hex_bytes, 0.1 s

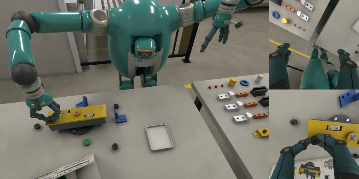R -349 595 427, 1 100 0, 95 -1 32, 15, tips 0 -16 144, 12 15 146, -12 16 146. L 369 396 703, 0 100 -1, -81 -1 -59, 126, tips 0 75 145, 12 -74 147, -12 -74 147. Base. Camera 1548, 1 70 71, 100 -2 0

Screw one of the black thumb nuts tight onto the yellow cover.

8008017FB8028009C2FFA800800800800800800800800800800800800800800800000800800800800800800800800800800800800
